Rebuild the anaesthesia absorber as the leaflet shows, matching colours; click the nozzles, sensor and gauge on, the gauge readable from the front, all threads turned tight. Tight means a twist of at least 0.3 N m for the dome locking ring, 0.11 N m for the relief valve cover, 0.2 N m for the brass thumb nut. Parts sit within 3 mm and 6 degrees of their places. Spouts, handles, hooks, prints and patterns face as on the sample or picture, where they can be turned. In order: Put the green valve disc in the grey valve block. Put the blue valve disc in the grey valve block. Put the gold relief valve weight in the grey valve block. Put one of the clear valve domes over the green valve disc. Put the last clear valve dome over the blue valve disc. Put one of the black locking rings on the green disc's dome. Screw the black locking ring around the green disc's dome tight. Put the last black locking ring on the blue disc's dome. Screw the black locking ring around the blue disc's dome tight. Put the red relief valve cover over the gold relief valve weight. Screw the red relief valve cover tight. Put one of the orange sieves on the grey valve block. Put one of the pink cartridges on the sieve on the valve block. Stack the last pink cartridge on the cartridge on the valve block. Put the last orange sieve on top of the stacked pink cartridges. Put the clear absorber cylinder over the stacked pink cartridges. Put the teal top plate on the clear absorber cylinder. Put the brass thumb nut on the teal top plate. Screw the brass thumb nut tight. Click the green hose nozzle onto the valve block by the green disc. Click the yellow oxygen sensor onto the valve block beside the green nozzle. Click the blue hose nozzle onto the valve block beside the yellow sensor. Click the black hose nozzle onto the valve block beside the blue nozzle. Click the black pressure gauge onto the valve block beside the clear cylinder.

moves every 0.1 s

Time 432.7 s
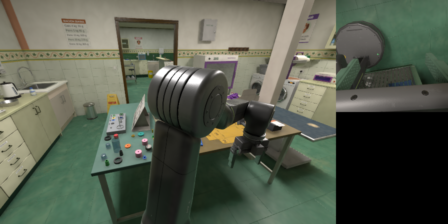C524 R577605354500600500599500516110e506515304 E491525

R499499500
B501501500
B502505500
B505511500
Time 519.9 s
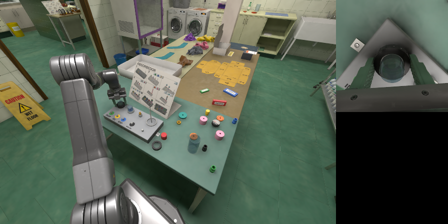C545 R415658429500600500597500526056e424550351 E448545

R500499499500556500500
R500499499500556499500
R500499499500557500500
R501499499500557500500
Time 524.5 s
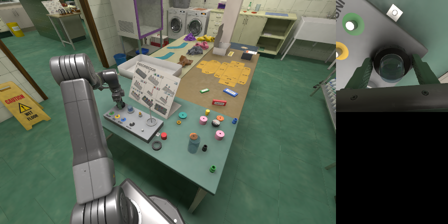C545 R415658429500600500482500598058e424551351 E448545

R500499499500500500460
R500499499500500500490
R500499499500502500490
R500499499500512500490
R501499499500524500500
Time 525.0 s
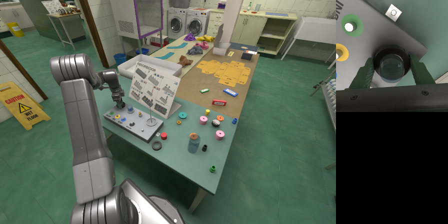C545 R415658429500600500489500599057e424551351 E448545

R501499499500539500500
R501499499500550500500
R500499499500555500500
R500499498500556500500
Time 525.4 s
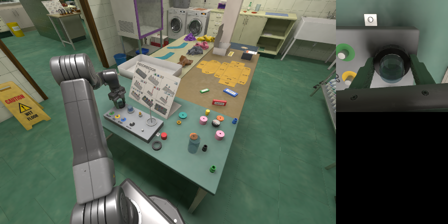C545 R415658429500600500545500589057e424551351 E448545

R500500498500556500500
R500500498500556500500
R501500498500556500500
R501500498500556500500
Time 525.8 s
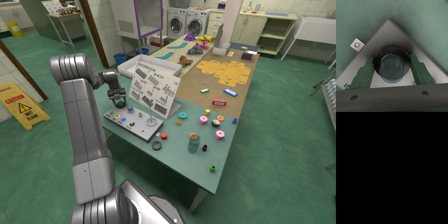C545 R415659429500600500598500518057e424550351 E448545

R501499498500557500500
R500499498500557500500
R500500498500556500500
R500500498500556500500
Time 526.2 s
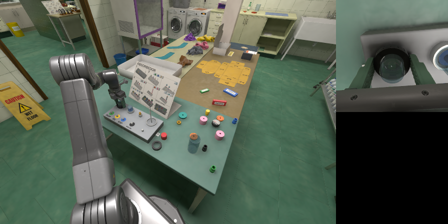C545 R415659429500600500585500447057e424550350 E448545

R500500498500556500500
R500500499500556500500
R500499499500557500500
R500499499500555500500
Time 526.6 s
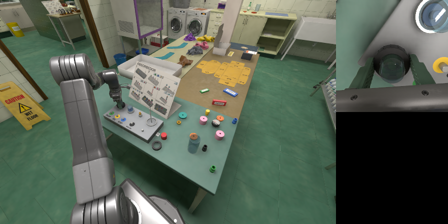C545 R415659429500600500508500400057e424551351 E448545

R500499499500545500500
R500499499500532500500
R500499499500517500500
R500499499500506500500
